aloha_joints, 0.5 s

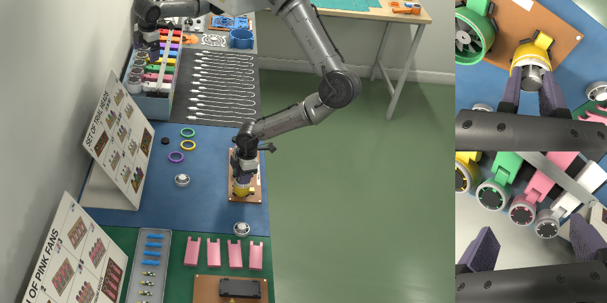R joints -40 6 0 140 0 -100 0, 150 -261 247, 0 -7 -100, -7 99 -7, 94. L joints -13 58 -53 105 24 -50 35, 152 357 75, 0 0 -100, 34 94 0, 26. Torso joints 640. Base. Camera 1015 1210 1182, -52 -57 -64, -78 62 9
[-0.234, 1.009, -0.927, 1.825, 0.412, -0.877, 0.606, 0.27, -0.698, 0.105, -0.004, 2.452, 0.004, -1.752, 0.001, 1.00, 0.640, 0.000, 0.000, 0.000]

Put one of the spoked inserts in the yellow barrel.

[-0.229, 0.995, -0.931, 1.802, 0.412, -0.867, 0.597, 0.38, -0.698, 0.105, -0.003, 2.452, 0.004, -1.753, 0.001, 1.00, 0.640, 0.000, 0.000, 0.000]
